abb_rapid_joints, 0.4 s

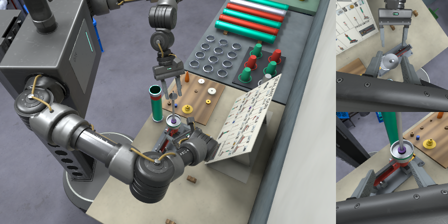R joints 86 32 -115 87 -39 47 -150, 466 -121 154, -46 65 -60, 82 57 0, 76. L joints 93 17 -84 122 -65 -13 -58, 448 -39 303, 19 -54 -82, -94 -34 0, 41. Torso joints 720. Base. Camera 472 -694 1109, -4 58 -82, 100 4 -2
T_ROB_R: MoveAbsJ [85.9,32.0,-115.3,86.6,-38.7,46.8,-149.8], vmax, fine, tool0;
T_ROB_R: g_MoveTo 75.9;
T_ROB_L: MoveAbsJ [93.3,17.4,-84.3,122.0,-64.7,-13.5,-57.8], vmax, fine, tool0;
T_ROB_L: g_MoveTo 40.8;
Set_torso [720.1];
Set_base [0.0,0.0,0.0];

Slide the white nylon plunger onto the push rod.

T_ROB_R: MoveAbsJ [85.9,32.1,-115.2,86.9,-38.7,46.5,-149.7], vmax, fine, tool0;
T_ROB_L: MoveAbsJ [95.3,19.2,-83.1,124.4,-65.6,-11.6,-55.5], vmax, fine, tool0;
